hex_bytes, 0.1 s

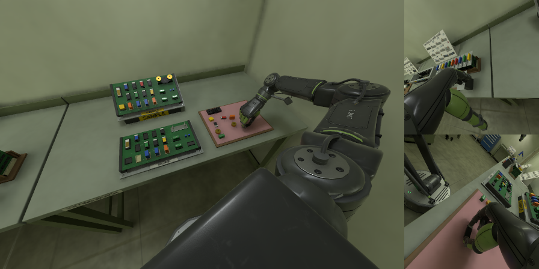R 230 506 479, -2 100 -2, -85 -3 -53, 16, tips 15 25 124, 15 67 125, 7 44 71, -9 40 63, -21 39 57. L -552 260 33, 1 100 0, 74 -1 -67, 96, tips 15 12 123, 21 -106 124, 4 -106 125, -13 -107 122, -28 -104 102. Base. Head -36 51. Camera 523, 0 77 63, 100 0 0

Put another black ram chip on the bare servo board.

7FA8257687F37F5836FDF80080080080080080080080080080080080080180D7EA8057FC801800800800000800800800800800800800800800800800800800800800800800800800800
